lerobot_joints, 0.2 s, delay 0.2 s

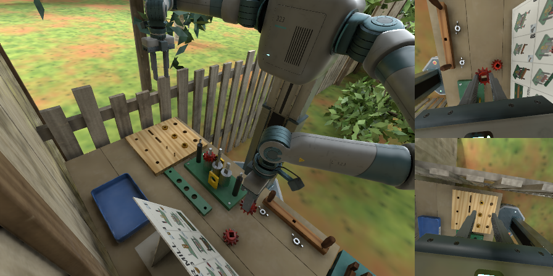R joints 89 75 -90 127 -91 89 -38, 449 -400 295, 0 0 -100, -100 -1 0, 45. L joints 72 47 -94 111 72 -79 -18, 539 243 131, 0 1 -100, 99 11 1, 31. Torso joints 874. Base. Camera 896 358 683, -55 -52 -66, -73 67 9
{"right_j1.pos": 88.5, "right_j2.pos": 75.1, "right_j3.pos": -90.1, "right_j4.pos": 127.1, "right_j5.pos": -91.4, "right_j6.pos": 88.8, "right_j7.pos": -38.4, "right_grip.pos": 35, "left_j1.pos": 72.1, "left_j2.pos": 46.8, "left_j3.pos": -93.7, "left_j4.pos": 110.7, "left_j5.pos": 71.8, "left_j6.pos": -79.1, "left_j7.pos": -17.7, "left_grip.pos": 24, "t1.pos": 874.1, "forward.pos": 0.0, "left.pos": 0.0, "turn_left.pos": 0.0}

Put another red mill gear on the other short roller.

{"right_j1.pos": 88.4, "right_j2.pos": 75.2, "right_j3.pos": -90.1, "right_j4.pos": 127.2, "right_j5.pos": -91.5, "right_j6.pos": 88.7, "right_j7.pos": -38.4, "right_grip.pos": 35, "left_j1.pos": 75.4, "left_j2.pos": 36.5, "left_j3.pos": -91.9, "left_j4.pos": 116.7, "left_j5.pos": 74.5, "left_j6.pos": -86.1, "left_j7.pos": 2.8, "left_grip.pos": 0, "t1.pos": 874.8, "forward.pos": -0.1, "left.pos": 0.0, "turn_left.pos": 0.0}
